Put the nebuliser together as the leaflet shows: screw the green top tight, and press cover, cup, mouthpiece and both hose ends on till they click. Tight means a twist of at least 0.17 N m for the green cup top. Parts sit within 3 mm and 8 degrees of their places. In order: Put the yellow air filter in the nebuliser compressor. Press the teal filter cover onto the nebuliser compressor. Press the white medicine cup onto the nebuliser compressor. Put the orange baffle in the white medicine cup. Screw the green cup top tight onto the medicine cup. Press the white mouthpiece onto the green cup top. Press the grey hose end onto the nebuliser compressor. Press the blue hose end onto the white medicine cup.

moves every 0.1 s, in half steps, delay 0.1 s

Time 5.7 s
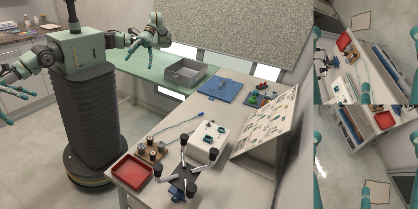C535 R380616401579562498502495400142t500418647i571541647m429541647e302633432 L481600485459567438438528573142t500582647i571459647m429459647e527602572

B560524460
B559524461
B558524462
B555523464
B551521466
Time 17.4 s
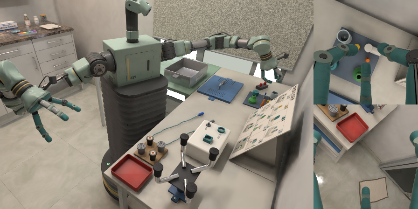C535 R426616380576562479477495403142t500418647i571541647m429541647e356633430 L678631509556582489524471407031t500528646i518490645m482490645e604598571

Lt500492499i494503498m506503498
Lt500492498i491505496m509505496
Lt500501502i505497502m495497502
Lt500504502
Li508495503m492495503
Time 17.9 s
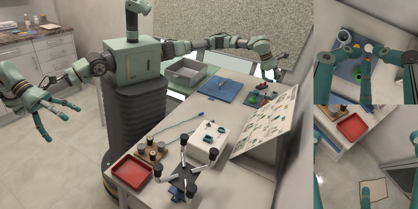C535 R426616380576562479477495403142t500418647i571541647m429541647e356633430 L678631509556582489524471407028t500524646i518490646m482490646e604598571

hold
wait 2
L498498502500498500500
L508514509498488513500
L520538517497476527500
L531560523497466537500
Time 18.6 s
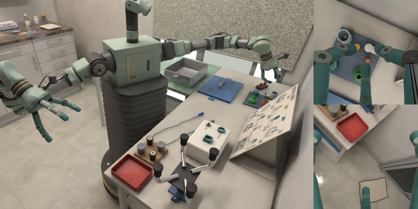C535 R426616380576562479477495403142t500418647i571541647m429541647e356633430 L678632509554584491529472408034t500525647i522487647m478487647e605597569

L536574526498460543500
L534578526498460541500
L529578525499462537500
L525572522501468528500
L515558515501478518500
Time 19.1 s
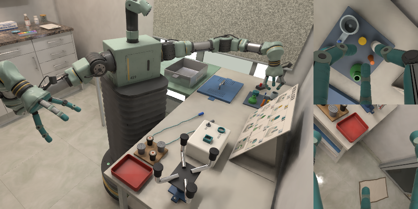C535 R426616380576562479477495403142t500418647i571541647m429541647e356633430 L685649514528596501559484421034t500525647i522487647m478487647e609597550

L508542509
hold
hold
L496500503
hold
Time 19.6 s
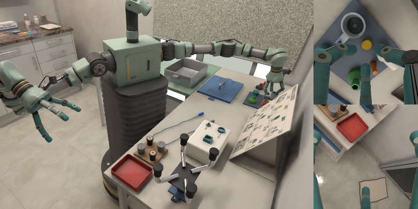C535 R426616380576562479477495403142t500418647i571541647m429541647e356633430 L686656516522597503565488425034t500525647i522487647m478487647e610599546

hold
L498514500
L498530500498498500500
L498542500
L498546500498496500500
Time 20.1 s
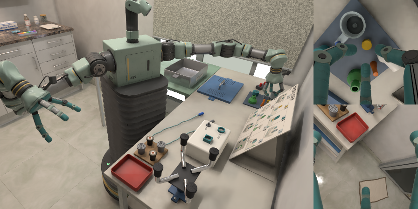C535 R426616380576562479477495403142t500418647i571541647m429541647e356633430 L686659515522597503565487425034t500525647i522487647m478487647e610602546

L498546500498496500500
L498546500
L498538500
L498530500
L496518501
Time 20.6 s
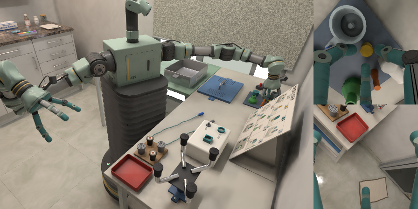C535 R426616380576562479477495403142t500418647i571541647m429541647e356633430 L686669515522598503567487427034t500525647i522487647m478487647e610606545

hold
hold
hold
L498496502t500496500i497502500m503502500
Lt500495500i496502500m504503500
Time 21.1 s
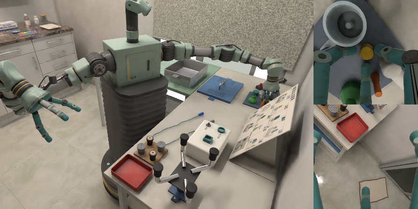C535 R426616380576562479477495403142t500418647i571541647m429541647e356633430 L686671515522598503567487427033t500524647i521488647m479488647e610607545

Lt500495500i496502500
Lt500495500i496503500m504502500
Lt500495500i496503500m504502500
Lt500500499i500501500m504502500
Lt500501499i500500499m504503500
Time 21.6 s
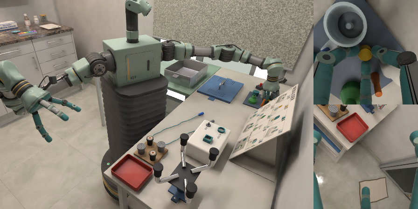C535 R426616380576562479477495403142t500418647i571541647m429541647e356633430 L686671515522598503567487427022t500519647i518489647m485491647e610607545

Lm505503500
Lm505503500
Lt500497499i495503498m504501498
Lt500493497i490506496m507504495
Lt500490496i486508494m510506493
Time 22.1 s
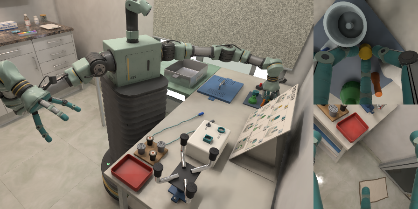C535 R426616380576562479477495403142t500418647i571541647m429541647e356633430 L686671515522598503567487427019t500520646i517490646m488494646e610607545

L498494500i488507494
L498484500m509504495
L496466501
L491436496
L486404491500502500500i490508495
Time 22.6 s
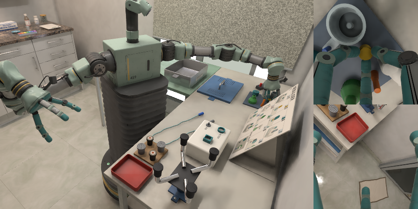C535 R426616380576562479477495403142t500418647i571541647m429541647e356633430 L686665515522598503567487427018t500519646i516490646m489494646e610604546

L479376484500504500500
L473360479500506500500
L466356472500508502500t500491496i489508494m510505494
L456360462500508502500t500490496i487509493m511506494
L434388444500510502500t500488495i485510492m513507493
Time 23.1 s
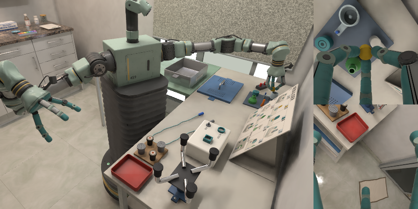C535 R426616380576562479477495403142t500418647i571541647m429541647e356633430 L679637509522598501563487424017t500519646i516490646m489494646e609592547

L412422425500512502500t500488494i484510491m513507492
L395452410502514502500
L388470404501516504500t500491496m512506493
L385480400501516504500t500496499i493503497m508503496
L384486398501516504500t500506505i505496505m495496505
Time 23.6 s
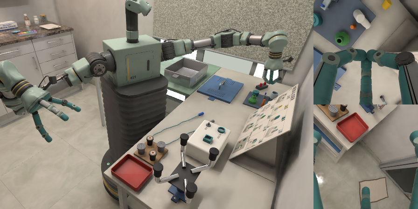C535 R426616380576562479477495403142t500418647i571541647m429541647e356633430 L660628492521598500556488418000t500510642i508497642m496499642e608586548

L384490398500516502500t500503504i503497505m497497505
L384494398500516502500t500501503i501498504m499498504
L388496404498516502500t500497500i498501501m502501501
L422496434t500495500i496502500m504502500
L459498467t500495500i495503500
